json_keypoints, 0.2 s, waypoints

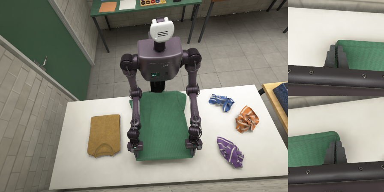R 658 -214 904, 62 -1 -78, -1 -100 0, 2. L 659 200 904, 62 0 -78, -1 -100 0, 4. Base. Camera 722 -66 2014, -45 -6 -89, 3 100 -9
{"right": {"points": [583.4, -213.4, 998.2, 658.0, -203.3, 904.1, 657.9, -225.5, 904.2]}, "left": {"points": [584.6, 199.7, 998.1, 659.3, 187.7, 904.2, 659.4, 211.6, 904.3]}, "base": [0.0, 0.0, 0.000]}

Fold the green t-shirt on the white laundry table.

{"right": {"points": [606.1, -214.9, 978.6, 673.9, -204.5, 879.7, 674.0, -224.5, 879.7]}, "left": {"points": [604.5, 199.7, 978.0, 673.2, 189.1, 879.6, 673.1, 211.4, 879.7]}}
